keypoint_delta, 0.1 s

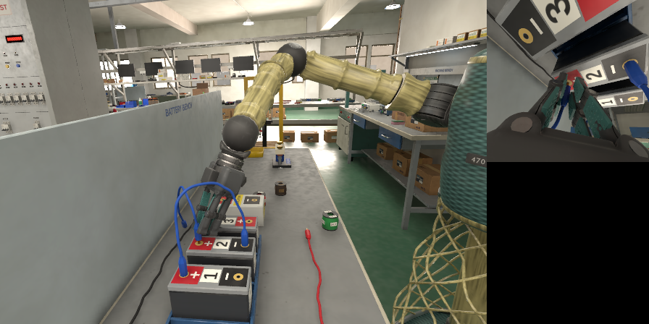R -101 323 556, -39 87 -29, 59 0 -80, 15. Base. Camera 460, -1 29 96, 100 4 0

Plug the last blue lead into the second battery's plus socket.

R500509500508501489491501512 B500500500
